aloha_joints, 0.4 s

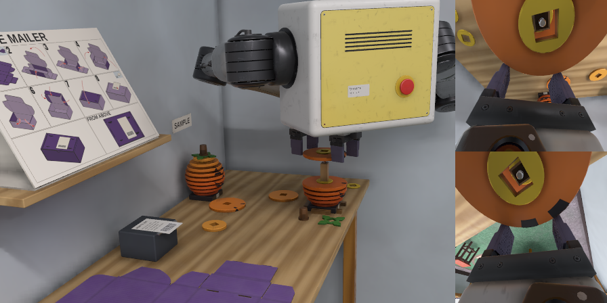R joints 56 46 -83 134 61 -94 57, 326 -161 186, -1 -1 -100, 48 -87 0, 71. L joints 86 2 -110 88 86 -70 -63, 457 -88 187, 1 0 -100, -48 88 0, 71. Torso joints 432. Base. Camera -1031 609 592, 93 -27 -24, -29 -95 -5
[1.499, 0.028, -1.914, 1.540, 1.495, -1.228, -1.099, 0.76, 0.971, 0.802, -1.441, 2.343, 1.066, -1.642, 0.992, 0.76, 0.432, 0.000, 0.000, 0.000]

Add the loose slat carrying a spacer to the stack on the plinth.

[1.441, 0.011, -1.937, 1.502, 1.457, -1.192, -1.104, 0.75, 0.921, 0.800, -1.470, 2.290, 0.986, -1.585, 0.959, 0.75, 0.432, 0.000, 0.000, 0.000]
